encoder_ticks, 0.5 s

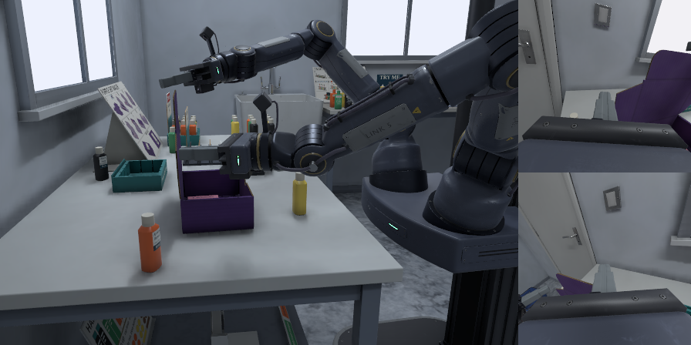R joints 14 36 40 85 33 -4 -68, 698 -58 301, 85 50 -18, 48 -87 -11, 0. L joints 38 39 42 105 -28 -31 -22, 661 187 191, 94 -35 -6, -35 -94 2, 0. Torso joints 395. Base. Camera 663 909 353, -17 -95 -27, -98 18 0
2210,2460,2498,3010,2422,2003,1277,0,2479,2495,2530,3241,1727,1701,1794,0,395,0,0,2048

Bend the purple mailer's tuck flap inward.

2230,2481,2523,3015,2403,1986,1273,1,2479,2495,2531,3241,1727,1701,1795,0,395,0,0,2048
